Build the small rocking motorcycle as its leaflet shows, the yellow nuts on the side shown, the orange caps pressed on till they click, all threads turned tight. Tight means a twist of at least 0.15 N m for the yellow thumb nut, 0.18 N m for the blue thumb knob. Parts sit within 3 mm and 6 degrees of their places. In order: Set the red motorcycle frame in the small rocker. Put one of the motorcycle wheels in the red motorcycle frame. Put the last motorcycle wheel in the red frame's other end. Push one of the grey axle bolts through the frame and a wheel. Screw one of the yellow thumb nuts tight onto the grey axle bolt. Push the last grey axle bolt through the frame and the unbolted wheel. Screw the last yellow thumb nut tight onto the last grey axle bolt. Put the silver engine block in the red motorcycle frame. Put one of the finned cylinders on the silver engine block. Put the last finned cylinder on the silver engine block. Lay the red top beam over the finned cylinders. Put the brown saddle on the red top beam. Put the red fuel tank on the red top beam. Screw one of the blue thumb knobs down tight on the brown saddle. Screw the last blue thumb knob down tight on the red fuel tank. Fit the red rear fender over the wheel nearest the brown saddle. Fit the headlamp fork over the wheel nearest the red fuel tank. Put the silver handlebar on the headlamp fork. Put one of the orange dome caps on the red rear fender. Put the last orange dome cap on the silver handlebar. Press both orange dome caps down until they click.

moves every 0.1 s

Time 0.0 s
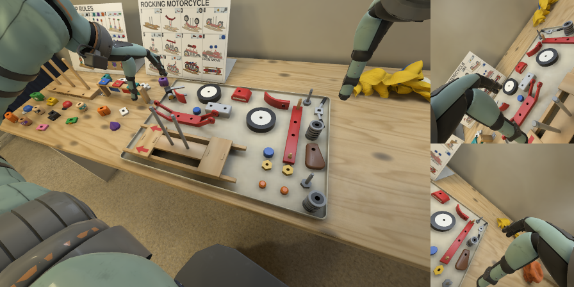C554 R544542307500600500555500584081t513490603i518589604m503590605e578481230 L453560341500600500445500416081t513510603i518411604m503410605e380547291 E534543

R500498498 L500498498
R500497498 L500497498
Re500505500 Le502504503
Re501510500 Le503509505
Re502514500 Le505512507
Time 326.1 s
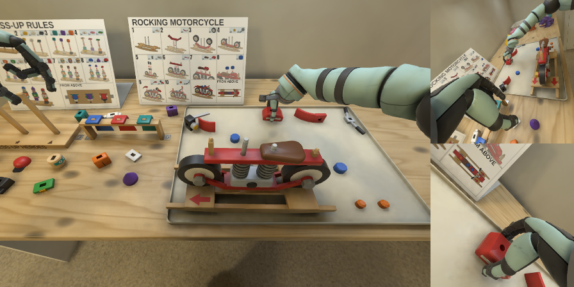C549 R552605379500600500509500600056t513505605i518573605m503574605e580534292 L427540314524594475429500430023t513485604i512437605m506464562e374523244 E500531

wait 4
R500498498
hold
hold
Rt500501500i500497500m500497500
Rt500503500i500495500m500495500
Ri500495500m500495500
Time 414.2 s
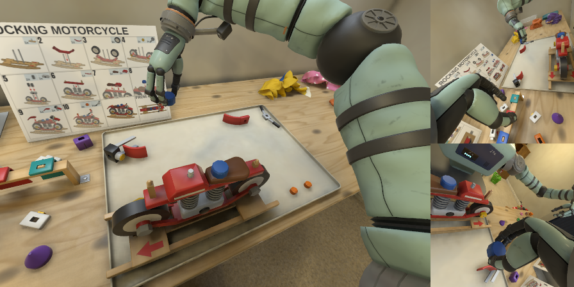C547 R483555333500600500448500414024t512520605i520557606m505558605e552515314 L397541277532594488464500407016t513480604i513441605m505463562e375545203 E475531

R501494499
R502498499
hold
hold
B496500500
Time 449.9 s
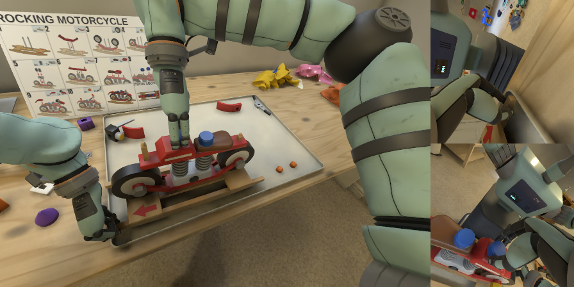C547 R492559309502600501516501401024t512521605i520557605m505558605e555515314 L462604281531594514461500592001t514471604i514452605m505462553e418508255 E475531

R500499497500544500500e533511503
R500499498500544500500
R500499498500544500500
R500499498500544500500
R499499498500544500500
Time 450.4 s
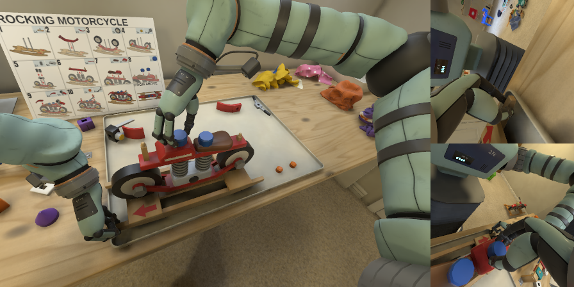C547 R492560309503600500430502429024t511520605i520557605m505558605e574518313 L462604281531594514461500592001t514471604i514452605m505462553e418508255 E475531

R499499499500543500500e527494489
R500499499500543501500
R499499499500543501500
R499499499500536500500
R500499499500526500500t503517495i499494498
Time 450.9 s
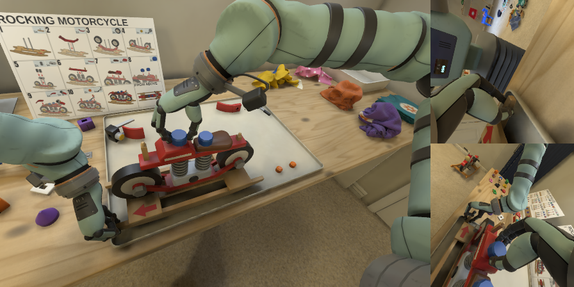C547 R492560309502600498400502495024t511520605i520557605m505558605e586514306 L462604282531594514461500592001t514471604i514452605m505462553e418508256 E475531

R499499499500514501500
hold
R500498499500501500500
hold
hold
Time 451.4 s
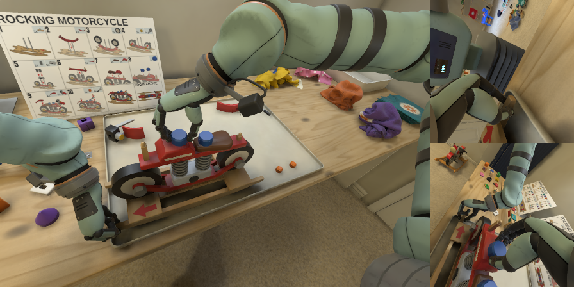C547 R492560309501600498400501503024t511521604i520557605m505558605e588513305 L462604282531594514461500592001t514471604i514452605m505462553e418508255 E475531

R499498498t502512497i500495499m500495499
Rt501504499i500498499m500498499 Lt501485495i503517493
Rt500499500i500501500m500501500
R499498498500498500500t500499500i500502500m500501500
R499497498500489500500t500499500i500502500m500502500
R499497499500479500500t500498500i500503500m500503500
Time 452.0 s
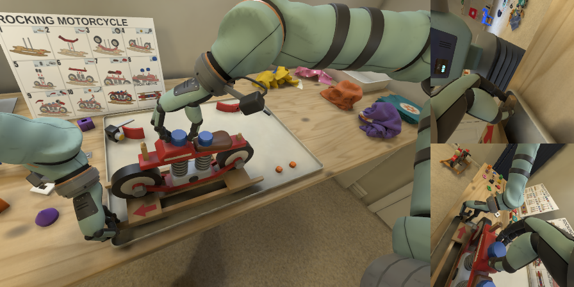C547 R492559309501600498400501496028t511518605i520559605m505560605e587513306 L462604282531594514461500592001t515471604i517452606m505462553e418508255 E475531

R499497499500468499500t500495500i500505500m500505500
R500496499500460499500t501495500
R499497499500457500500t501497500
R499497499500457500500e469504512
R499498498500456500500t501500500i500501500
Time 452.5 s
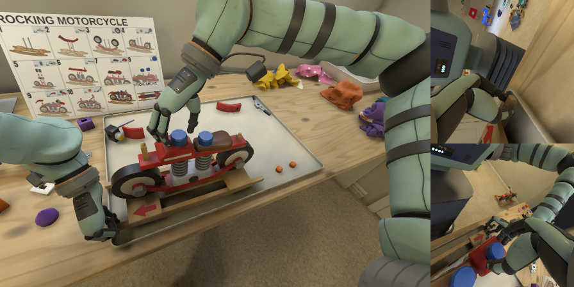C547 R492558309502600499423501436038t512514605i520564605m505565605e576517312 L462604282531594514461500592001t515471604i517452606m505462553e418508255 E475531

R499498498500456500500
R500499499500456499500
R500499499500456499500
R499499499500456499500
R499499498501457499500 Lt502485495i500518492
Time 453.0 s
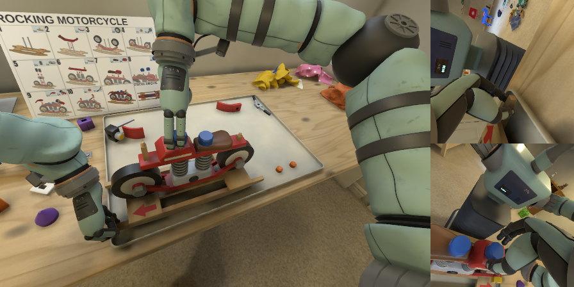C547 R492558309502600500505500400038t513514605i520564605m505565605e557516314 L462604282531594514461500592001t515471604i517452606m505462553e418508255 E475531

R500498498501457499500
R500498499501456499500e466478486
R500499499501456500500 Li503516493
R501499499501456500500
R501499499501456499500
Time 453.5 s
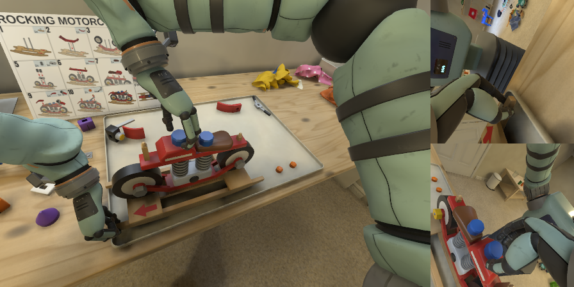C547 R492558309500600501577500437038t513514605i520564605m505565605e541505307 L462604282531594514461500592002t514471604i513452605m505462553e419508255 E475531

R501498499501456499500
R501498500501456500500
R501498500501456500500
R501498499501456500500
R500498499500457500500
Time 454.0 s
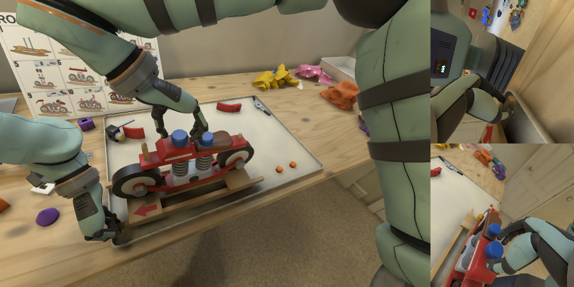C547 R492558309500600502599500517038t513514605i520564605m505565605e538494299 L462604282531594514461500592002t514471604i513452605m505462553e419508255 E475531

R500498499500457500500
R500498499500457501500
R501499499500457501500
R501499499500457500500
R500498499500457500500
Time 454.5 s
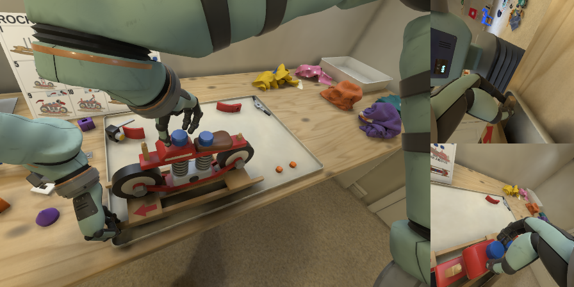C547 R492558309499600501560500580038t513514605i520564605m505565605e549490297 L462604282531594514461500592002t514471604i513452605m505462553e418508255 E475531

R500498499499457500500
R501499499499458500500
R501499499499458500500
R501499499499457501500
R501500500499457501500
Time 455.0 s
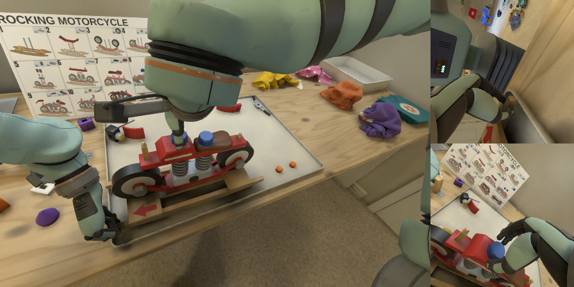C547 R491558309500600499481501598038t513514605i520564605m505565605e570495301 L462604282531594514461500592002t514471604i514452605m505462553e418508255 E475531

R501500500499457501500
R500501499499458501500
R500501499499466501500
R500500500499475501500
R500500500500486500500
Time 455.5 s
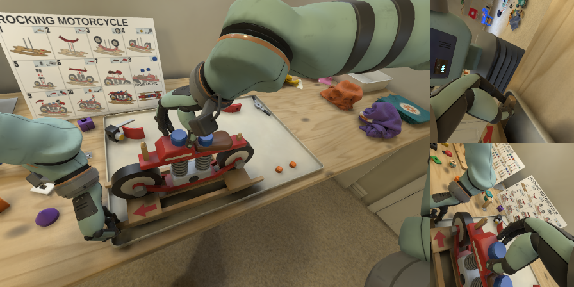C547 R491559309500600498417501556038t513514605i520564605m505565605e585506303 L462604282531594514461500592002t514471604i514452605m505462553e418508255 E475531

R500499500500496500500
hold
Lt502484494
Rt500503500i500498500m500497500
Rt500505500i500496500m500495500
R500499499499501500500t500505500
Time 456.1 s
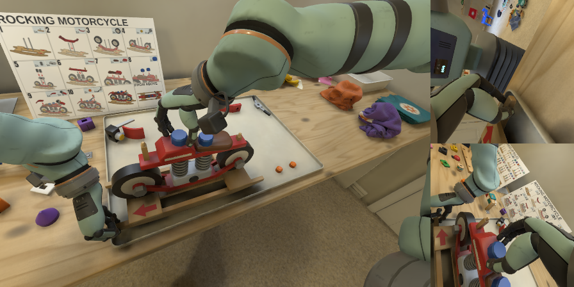C547 R492559309500600498415501552034t513516605i520563605m505562605e585506303 L462604282531594514461500592001t514471604i514452605m505462553e418508255 E475531

Rt500505500i500496501m500495500
Rt500505500i500496501m500495500
Ri500496500m501500500
Rt500499500i500494500
Rt500503499i500497499m500498499
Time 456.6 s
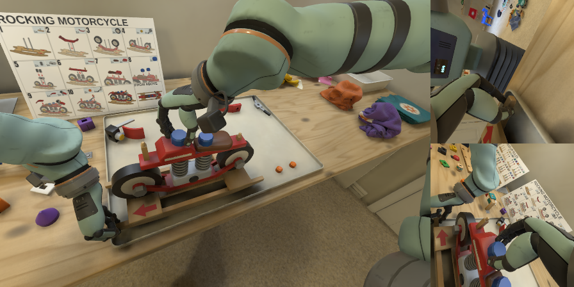C547 R492560309500600497415501553027t513519605i520558606m506560605e585507303 L462604282531594514461500592001t514471604i514452605m505462553e418508255 E475531

R501499499500502500500t501510498i499495499m499494499
R501499499500510500500t501514497i499494498m499493498
R500498499500520500500
R500499499500531500500
R500499499501539499500e470480499
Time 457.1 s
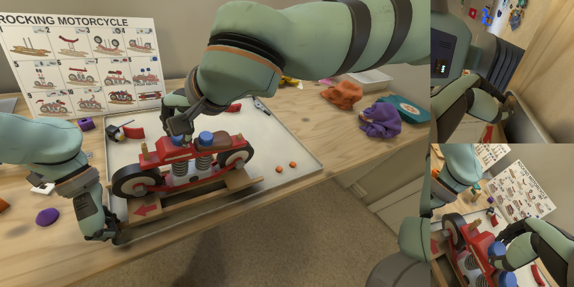C547 R492560309499600497440502580024t513521605i520557605m505559605e581503303 L462604282531594514461500592001t514471604i514452605m505462553e418508255 E475531

R500498499501542499500i499494498m500493498
R500498499501543500500t501514496i499493498
R501499498500543500500t501516495i499492498m500492497
R501499498500543499500m500491497
R500498499501542499500
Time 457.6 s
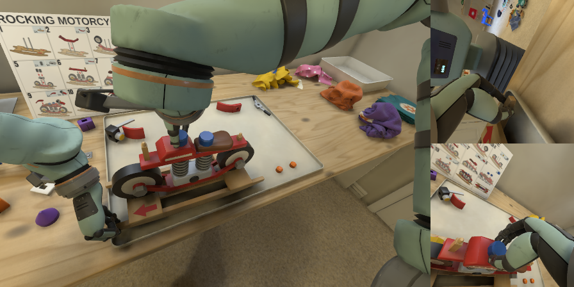C547 R492560309498600499518502598024t513521604i521557605m506559605e561493301 L462604282531594514461500592001t514471604i514452605m505462553e419508255 E475531

R501498498501542499500
R501499498500543499500
R501499499500543499500
R501498499500542499500
R501498498500542500500
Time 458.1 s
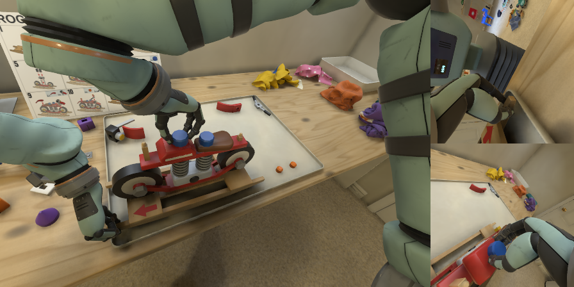C547 R492560309499600501580501560024t513521604i521557605m506559605e544492298 L462604282531594514461500592001t514471604i514452605m505462553e419508255 E475531

R501499498500542500500
R500499498500542500500
R500499498500542500500
R501499498500542500500
R501499498500542500500
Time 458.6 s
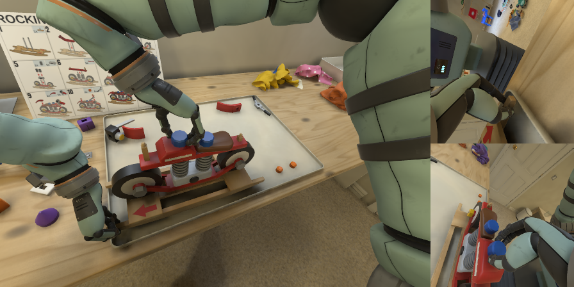C547 R492560309500600501597501474024t514521604i521557605m506559605e538499302 L462604281531594514461500592001t514471604i514452605m505462553e419508255 E475531

R500499498500542500500
R500499498500542500500
R500499498500541500500t500514496i498492498m499492497 Lt501484494
R501499498500534500500t499512497i498493498m499493498
R500499498500525500500
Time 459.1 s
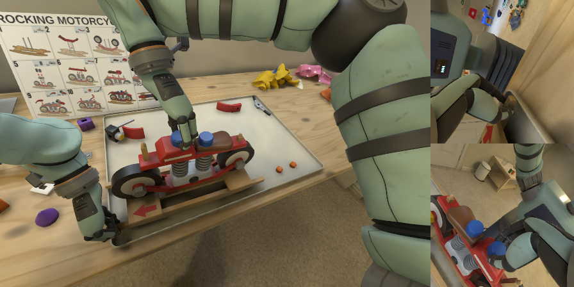C547 R492560309501600501555500417024t514521604i521557605m505558605e545510311 L462604281531594514461500592001t514471604i514452605m505462553e418508255 E475531

R500498498500514500500t499512497
Rt499514497
Rt500515496i498492498m500492497
Rt500516496
R499498498500501500500t500520494i498490497m500490496
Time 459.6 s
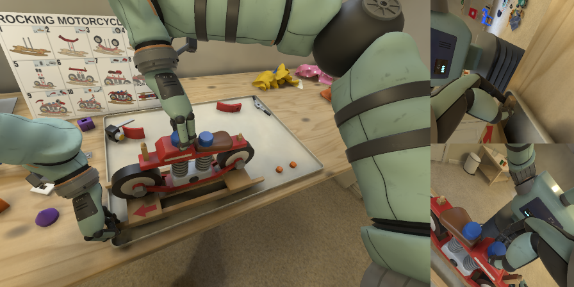C547 R492560309501600501548500412024t513521604i520557605m505558605e548512312 L462604281531594514461500592001t514471604i514452605m505462553e418508255 E475531

R499498498501506500500t502529488i498485495m499486494
R499498498501511500500t502531488i498484495m499485494
R500498498501518500500m499484494
R500498497501524500500t502530488i498484495
R500498498500526500500
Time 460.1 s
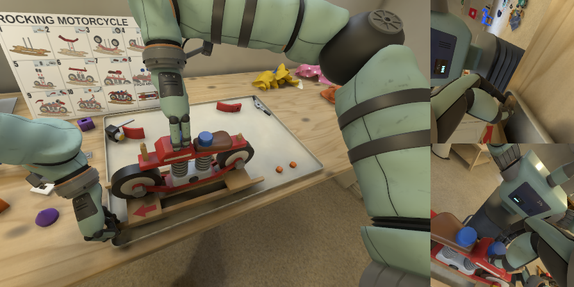C547 R492560309502600501517501401022t513522604i520556605m505558605e553516314 L462604281531594514461500592001t514471604i514452605m505462553e418508255 E475531

R500498498500527500500t501528489i498486496m500486495
R499498498500527500500t500522492i498489497m500489496
R499498498500527500500
R500498498500527500500
R500498498500527500500t500523492e520502499
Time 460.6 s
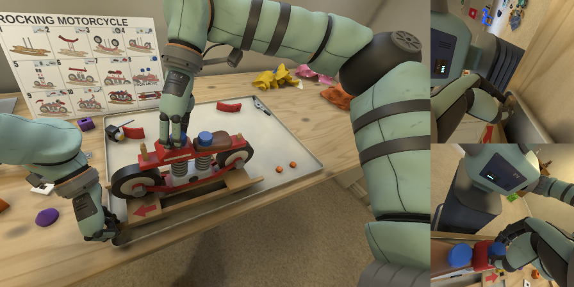C547 R492560309503600500466501406023t512521604i521555605m506558605e565520315 L462604281531594514461500592001t514471604i514452605m505462553e418508255 E475531

R499498499500527500500
R499498499500527500500
R499498499500527501500
R499498499501527501500t505527491m499487495
R499499499500527500500t507529489i497488496m499485494
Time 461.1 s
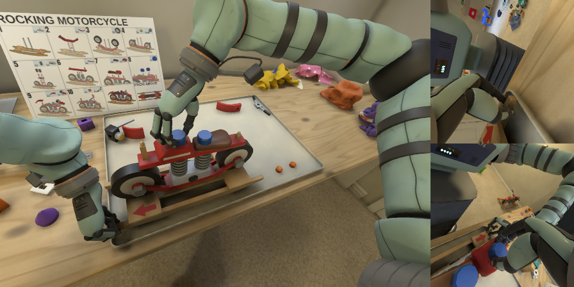C547 R492560309502600499424501435023t507521604i521555605m506558605e577520313 L462604282531594514461500592001t514471604i514452605m505462553e418508255 E475531

R499499499500528500500t509532487i497486495m499483493
R499498499500528500500t510532487
R499498499500527500500t512532487m499485493
R499498499500527500500t514532487
R499498499500527500500t516532487e508490492
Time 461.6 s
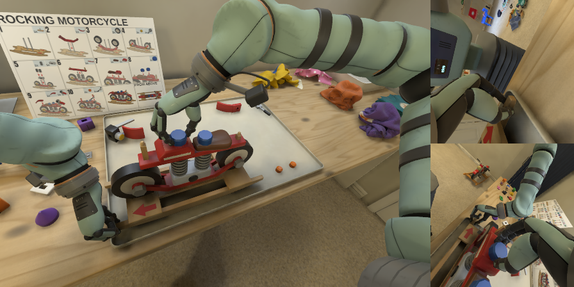C547 R492560309501600498403501477021t503522603i521553605m506557605e585518309 L462604282531594514461500592001t514471604i514452605m505462553e418508255 E475531

R500498499501523500500t518532487
R500498499501517500500t520532487m498484493
R499498499500495500500t522532487
hold
Rt523532486i496487495
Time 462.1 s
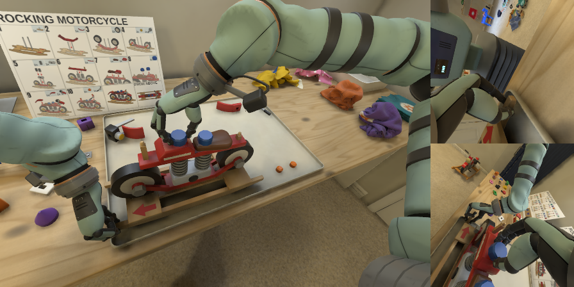C547 R492560309501600498401500489021t504522603i521553605m506557605e587516307 L462604281531594514461500592001t514471604i514452605m505462553e418508255 E475531

hold
hold
Rt513523493i498491497m499489496
R500499499t504506499i500498499m500497499
Rt500499500i501501500m500501500
Rt501499500i500501500m500501500
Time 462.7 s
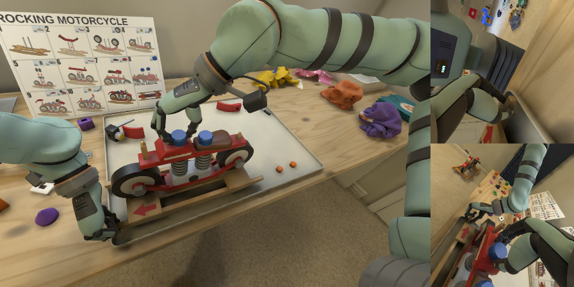C547 R492560309501600498401501489023t502520603i521554605m506558605e587516307 L462604282531594514461500592002t514471604i514452605m505462553e418508255 E475531

Rt501498500i500502500m500502500
Rt502498500i500503500m500503500
Rt504493500i500508500m500507500
Rt508492501i499509500
Rt508495501m499503500
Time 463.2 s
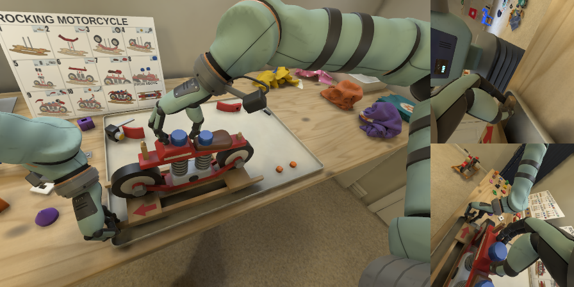C547 R492560309501600498401501490036t506514604i521562605m506564605e587516307 L462604282531594514461500592002t514471604i514452605m505462553e418508255 E475531

Rt506499501i499503500
Rt503502500
hold
Rt501501500
hold
hold
Rt500498500i500502500m500502500
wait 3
R500498499
R500497499
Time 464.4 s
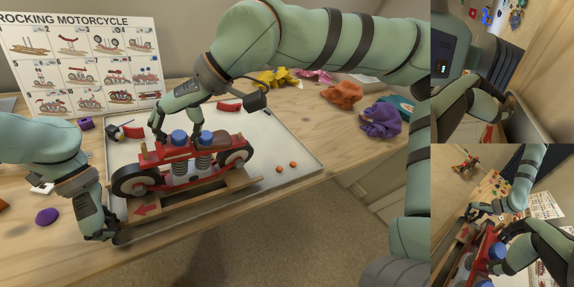C547 R492560309501600498401501490042t512512604i520566605m505567605e587516307 L462604282531594514461500592001t514471604i514452605m505462553e418508255 E475531

R500494498
R500488498
R500481499
R500476499
R500476498
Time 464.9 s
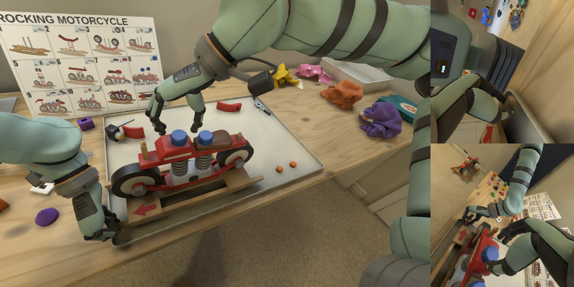C547 R492553309501600498401501490042t512512604i520566605m505567605e587514306 L462604282531594514461500592001t514471604i514452605m505462553e418508255 E475531

R500482499
R500488499
hold
hold
hold
Rt501499501i500502501
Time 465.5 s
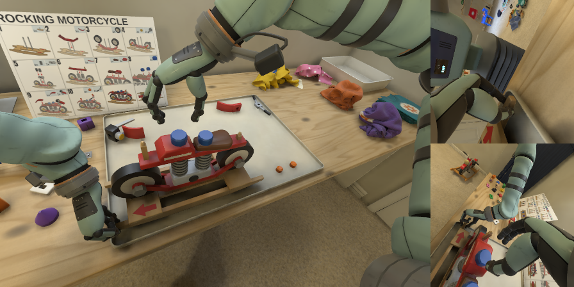C547 R492548309501600498401501490042t512512604i520567605m505567605e586512305 L462604282531594514461500592001t514471604i514452605m505462553e418508255 E475531

Rt501493501i500508502m500505501 Lt500484494i503515494
Rt500485501i499516501m499513501
Rt500481499i498516499m499519500
Rt500484498i498514497m498518499
hold
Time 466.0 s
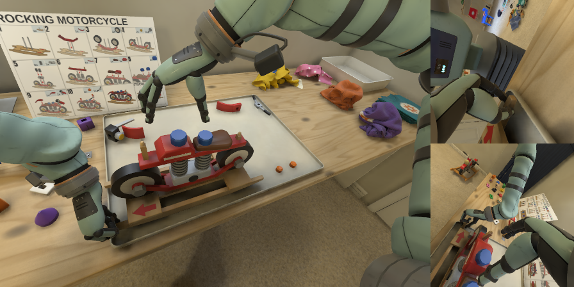C547 R492548309501600498401501490081t513492604i518586605m504587606e586512305 L462604282531594514461500592002t514471604i517452606m505462553e418508255 E475531

hold
hold
hold
Lt501483494
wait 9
Lt502483494
hold
hold
hold
hold
hold
hold
hold
Lt503483493i499516493
hold
hold
hold
hold
R496495499499500503500t500508501i500492501m500496500 Lt502489496i499512495
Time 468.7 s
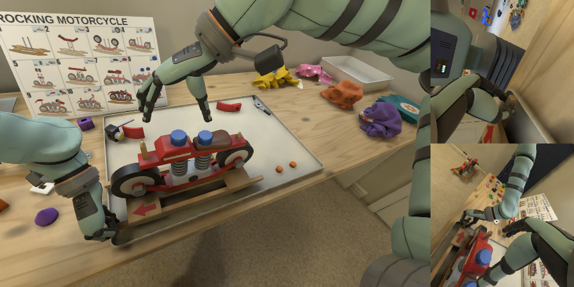C547 R491547309500600498401500489081t513490603i518589604m503589605e586512305 L462604282531594514461500592001t516471604i517452606m505462553e418508255 E475531

R492492499497499507500t500513501i500487501m500490500 Lt500497499i499502499
R487489500495498513500t500515501i500485501m500488500 Lt500501500i500499500
R482485501494498519500t500512500i500487500m500488500 Lt500501500i501498500
R480481504493499523500t500511500i500488500m500488500 L499498499t501502500i501498500
R480478508492500526500t500513500i500488500m500488500 L499496499t501502500i501498500
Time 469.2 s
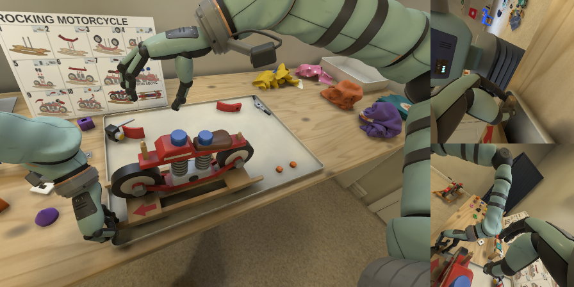C547 R482540310469594487406467489048t513509605i518568605m503572605e587518307 L462604282531594514461500592005t516473604i518449606m505462553e418508255 E475531

R481475515492503527500t500513500i500488500m500488500 L499490499t500506500i500492500m500501502
R483473521493506527500t500510500i500495500m500488500 L500483498t498506500i497492500m500501505
R487473527493510526500t500503500i500495500m500495500 L500475498m500502506
R491474532493513524500t500503500m500495500 L500467499t498503500i497498500m500501506e502483489
R494476537494515523500m500499500 L500459499i497500500m500500504e504479486
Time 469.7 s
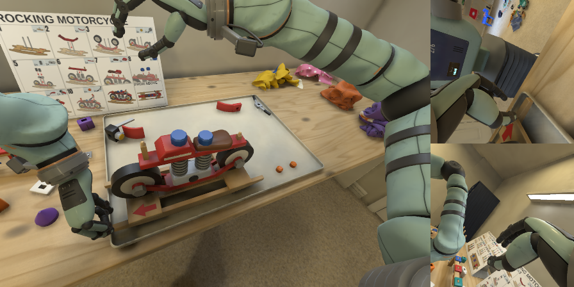C547 R474526323430570484428430506027t513519605i518558605m503560605e589529310 L462593281531594514461499592014t514479604i515441606m505464559e418501250 E475531

R498478542494518521500t501510497i500493498m500497499 L500452499t499501500m500499503
R503482546493520518500t500502500i500499500m500499500 L500446499
R506486548493521516500t500499500i500501500m500498500 L501443499499499499500
R509491549493522514500 L504443501497496496500
R513496550492522511500 L507445504495493491500
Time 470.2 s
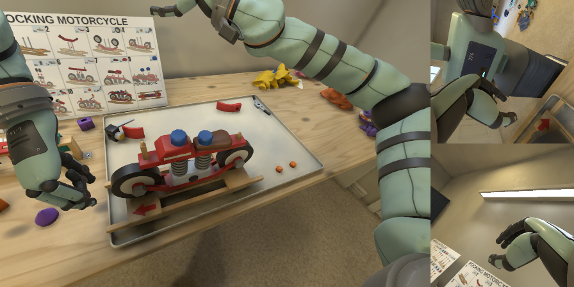C547 R475517350410543507463415537022t513522604i518557605m503558605e589534312 L463564282533593514458502591016t513480604i513441606m505463562e418489238 E475531

R516502550491523508500 L510449506493488487500
R519506548491523506500e498494500 L513452508491483483500
R522511546490523504500e497497501 L515453509490481480500
R523516545489523502500e495493501 L516453509490481480500
R524519542488522499500 L515452509490482479500
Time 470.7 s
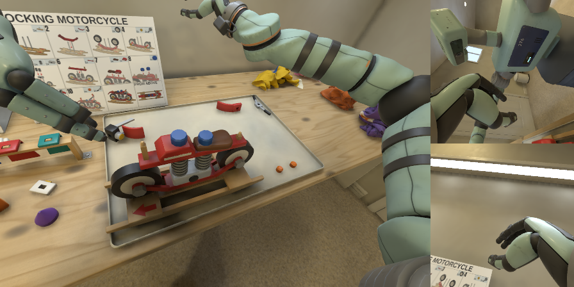C547 R488523381416539539495424564023t513521604i518557605m503557605e589531311 L472534287558580514437534569016t513480604i513442606m505463562e412489232 E475531

R526524538487521498500 L513452508490482479500
R527529535485520496500 L506450508489484478500e489505494
R527533532484519495500 L500447508489488476500e489507496
R527536527483517493500 L494445508490490475500e487510498
R527538522481516492500 L490444508489492475500e487511499
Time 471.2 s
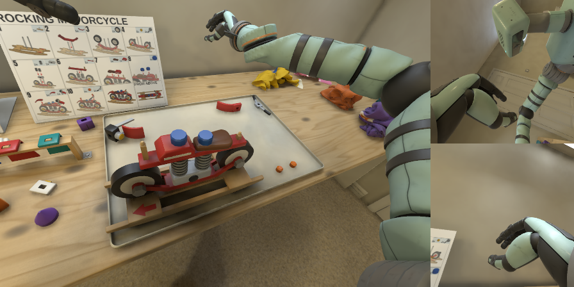C547 R504543399436559550514446583023t513521604i518557605m503557605e586526311 L474505292583553517445572543016t513480604i513442606m505463562e405491228 E475531

R527540516480515491500 L488443507489493475500e489510500
R527543511479512490500 L488443507490494474500e491509500
R526544506477510489500 L487445506490494474500e492508500
R523544501476508489500 L484446505489495474500e493507499
R520544496476506490500 L477449503490498474500e492509501
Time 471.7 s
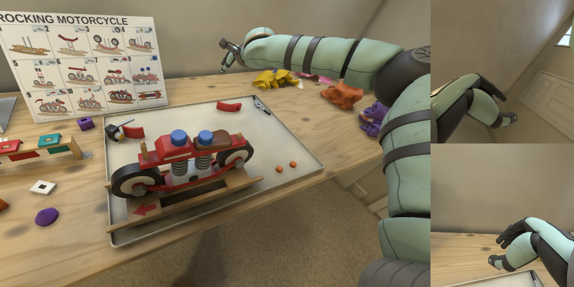C547 R517566404456584532524476594023t513521604i518557605m503557605e580522312 L468476295597518519478594524016t513480604i513442606m505463562e401494226 E475531

R517544492478504491500 L470453501492501474500e491511502
R512543493483502493500 L464456499493503473500e491512503
R508540495489501495500 L461458498493504473500e491513503
R504530496 L459459498493504473500e493511503
R501518497498500499500 L459459497494505472500e495508503
